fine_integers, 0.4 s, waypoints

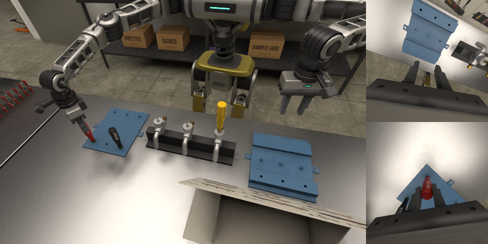R 599 -370 952, 0 0 -100, -47 -88 0, 26. L 378 313 1057, 1 0 -100, 29 -96 0, 40. Base. Camera 896 223 1498, -60 -33 -73, -40 91 -8
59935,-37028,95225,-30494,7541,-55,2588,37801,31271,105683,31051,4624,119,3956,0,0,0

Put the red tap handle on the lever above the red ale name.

59903,-36971,97589,-30493,7539,-49,76,37780,31291,105678,31051,4623,119,3956,-4,0,-1
